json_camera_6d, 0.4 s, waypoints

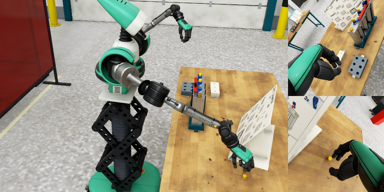R 444 326 1375, -3 87 49, 94 19 -28, 27, tips 15 26 124, 24 68 125, 6 68 125, -10 41 66, -21 39 60. L 270 -380 2038, -2 87 49, -70 -36 62, 4, tips 15 -38 124, 24 -56 125, 6 -57 125, -10 -41 66, -21 -39 59. Base. Camera 1012, 0 -87 -49
{"right": {"position": [0.444, 0.326, 1.375], "rotation": [0.342, -0.450, 0.825, 0.939, 0.192, -0.284], "gripper": 0.027, "thumb": [0.015, 0.026, 0.124], "index": [0.024, 0.068, 0.125], "middle": [0.006, 0.068, 0.125], "ring": [-0.010, 0.041, 0.066], "little": [-0.021, 0.039, 0.060]}, "left": {"position": [0.270, -0.380, 2.038], "rotation": [-0.711, 0.332, -0.619, -0.703, -0.356, 0.616], "gripper": 0.004, "thumb": [0.015, -0.038, 0.124], "index": [0.024, -0.056, 0.125], "middle": [0.006, -0.057, 0.125], "ring": [-0.010, -0.041, 0.066], "little": [-0.021, -0.039, 0.059]}, "base": [0.000, 0.000, 0.000]}

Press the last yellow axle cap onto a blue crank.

{"right": {"position": [0.441, 0.324, 1.374], "rotation": [0.342, -0.450, 0.825, 0.939, 0.190, -0.286], "gripper": 0.027, "thumb": [0.015, 0.026, 0.124], "index": [0.024, 0.068, 0.125], "middle": [0.006, 0.068, 0.125], "ring": [-0.010, 0.041, 0.066], "little": [-0.022, 0.039, 0.059]}, "left": {"position": [0.266, -0.381, 2.038], "rotation": [-0.710, 0.334, -0.620, -0.704, -0.351, 0.617], "gripper": 0.004, "thumb": [0.015, -0.037, 0.124], "index": [0.024, -0.056, 0.125], "middle": [0.006, -0.057, 0.125], "ring": [-0.010, -0.041, 0.066], "little": [-0.021, -0.039, 0.060]}, "base": [0.028, -0.001, 0.005]}
